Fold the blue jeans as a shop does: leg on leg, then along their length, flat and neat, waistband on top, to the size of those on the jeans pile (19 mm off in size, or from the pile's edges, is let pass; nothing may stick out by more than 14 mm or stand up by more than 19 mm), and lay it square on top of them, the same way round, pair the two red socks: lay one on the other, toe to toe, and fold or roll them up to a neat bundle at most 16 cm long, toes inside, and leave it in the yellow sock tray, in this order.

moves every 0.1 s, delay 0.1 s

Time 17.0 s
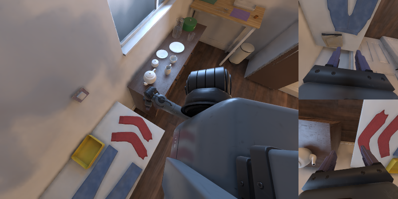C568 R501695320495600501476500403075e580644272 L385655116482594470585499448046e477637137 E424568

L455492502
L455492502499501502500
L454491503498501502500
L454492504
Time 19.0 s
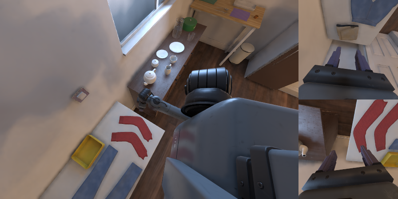C568 R484693317484599503480500402075e575647275 L342647118479591466585500448046e442607150 E424568

R439485481501495513500
R433480476501494515500
R429474471501493517500
R427467465501492519500
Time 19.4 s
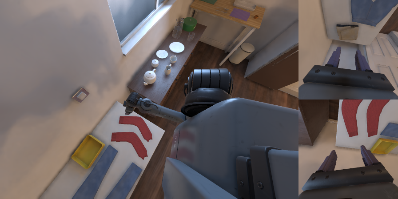C568 R456686307463593503489499401075e563651278 L342647118479591466585500448046e442607150 E424568

R425461458500491520500e463505507
R426455450499489521500e460504510
R430448444499488521500e457501509
R435443436498486522500e455498508
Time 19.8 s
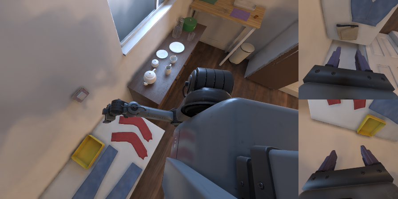C568 R423667287437578496504498400075e546653283 L342647118479591466585500448046e442607150 E424568

R443440429497485522500e455495509
R453440424497483520500e454492510
R464442420497481519500e453488511
R476446418497479517500e454485512
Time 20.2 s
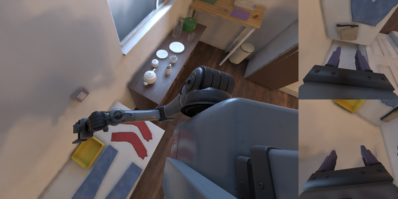C568 R399641255420555476528500404075e525651289 L342647118479591465585500448046e442607150 E424568

R488453417497478515500e455481512
R498462420498477512500e456478513
R507473426500476508500e456475513
R514484434502477505500e458472514
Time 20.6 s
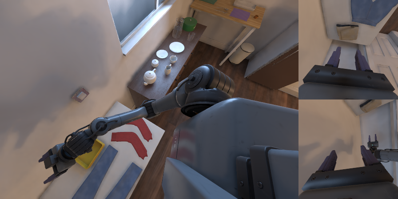C568 R395622220423537448558506418075e504643294 L342647118479591465585500448046e442607150 E424568

R519495443504478502500e460468514
R521506454506479499500e463466513
R521515467508481496500e466464512
R520523480510483493500e469463512
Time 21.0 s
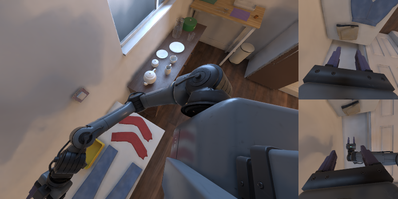C568 R403622196442541429580512441075e487629300 L342647118479591465585500448046e442607150 E424568

R516527492512486491500e472461511
R512529504513490490500e475461510
R508529515514493490500e478461510
R505528524515496489500e481462508
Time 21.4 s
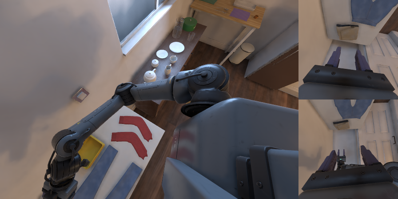C568 R410634194462560430591510459075e474613305 L342647118479591465585500448046e442607150 E424568

R501524530515498489500e484463506
R498520534514501490500e487465506
R496516537513503490500e490468506
R495512538513504491500e492470504
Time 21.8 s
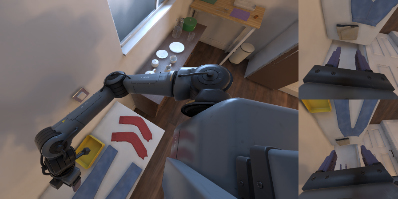C568 R410644208474579445592504461075e467597309 L342647118479591466585500448046e442607150 E424568

R494508538512505492500e493472503
R494505535510506493500e495475503
R495502532509506494500e496480501
R495500527508505496500e498483502
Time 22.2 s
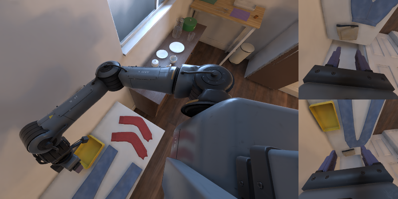C568 R407648225480590461589500454075e465585311 L342647118479591466585500448046e442607150 E424568

R496500522506505497500e498484502
R497499517504504497500
R498499511503502498500
R500500505
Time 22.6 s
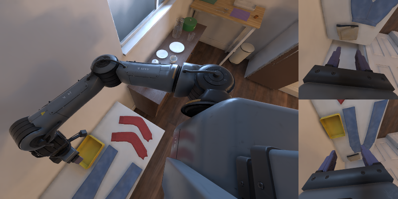C568 R406647234482594470586500448075e464578312 L342647118479591466585500448046e442607150 E424568

hold
R500500500
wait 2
E504499
E519497
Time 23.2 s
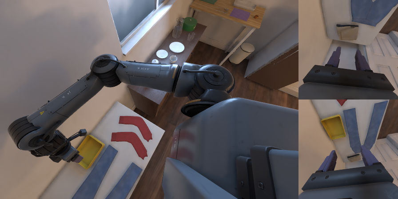C568 R406647235482594471585500448075e464578312 L342647118479591466585500448046e442607150 E424568

E542494
E569491
E596487
E620484
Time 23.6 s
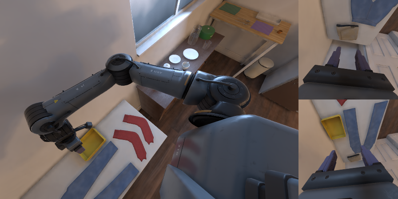C567 R407648254477594475573500432075e479578317 L321648152472591471573500432046e426607163 E436566

E640481
E655479
E665478
E668478
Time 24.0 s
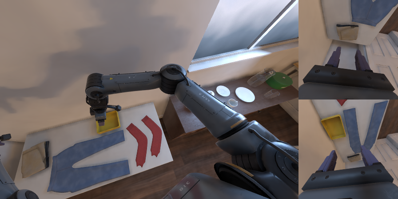C562 R434649304466594493520500402075e531579314 L306649272460591492519500402046e397608220 E472561

E665478
E656479
E642481
E623484
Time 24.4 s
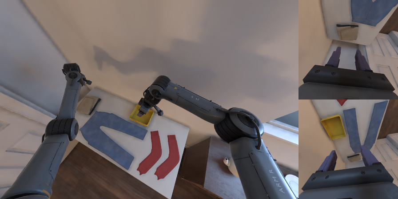C556 R497650330470594517450500414075e575581273 L379650392465591521449500414046e413610292 E513556

E599487
E571490
E542494
hold
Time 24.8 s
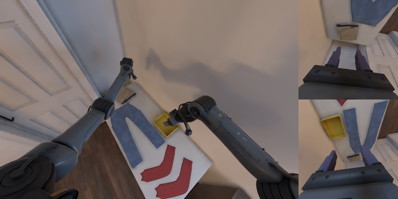C553 R537651323480594528418500442075e584581239 L455651427477591533418500442046e444611323 E538552

hold
hold
hold
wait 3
R500502500 L500501500
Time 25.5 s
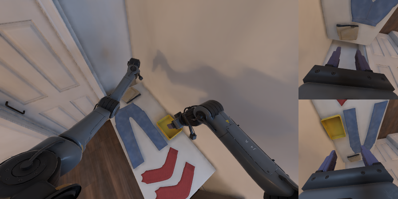C553 R541651321481594529416500446075e584582235 L463651429478591534416500446046e448611325 E540552

R500505500e500503500 L500504500e501504500
R500508500e500507500 L500508500e500509500
R500510500e500511500 L500511500e500512500
R500513500e500514500 L499514500e500515500
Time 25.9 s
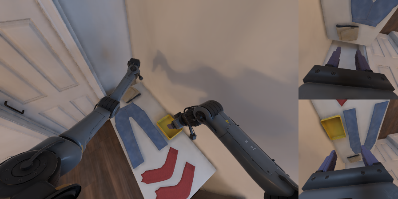C553 R541651321481594529416500446075e584581235 L463651429478591534416500446046e448610325 E540552

R500517500e500517500 L500517500e500518500
R500520500e500520500 L500521500e500521500
R500523500e500522500 L500523500e500522500
R500525500e500524500 L500525500e500522499
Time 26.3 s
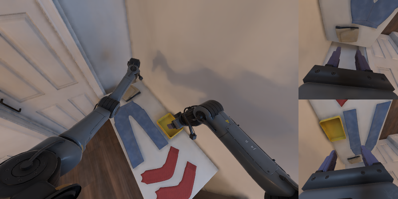C553 R541651321481594529416500446075e584580235 L463651429478591534416500446046e448609325 E540552

R500525500e499524500 L500525500e501522499
R500525500e500523500 L500525500e501522499
R500523500e500522500 L500522500e500522500
R500521500500501500500e500522500 L500521500e500522500
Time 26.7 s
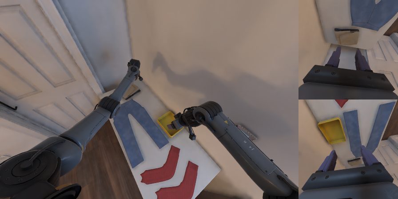C553 R541653321481594529416500446075e584581235 L463653429478592534416500446046e449610325 E540552

R500521500e500522500 L500521500e500522500
R500521500e500521500 L500521500e500521500
R500521500e500521500 L500521500e500521500
R500522500e500521500 L500522500e500521500
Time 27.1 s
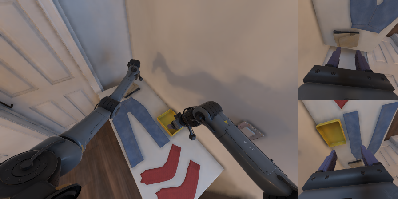C553 R541653321482594529416500446075e584581235 L463653429478591534416500446046e449610325 E540552

R500520500e500520500 L500520500e500521500
R500520500e500521500 L500521500e500521500
R500520500e500521500 L500520500e499521500
R500520500e500520500 L500519500e499520500
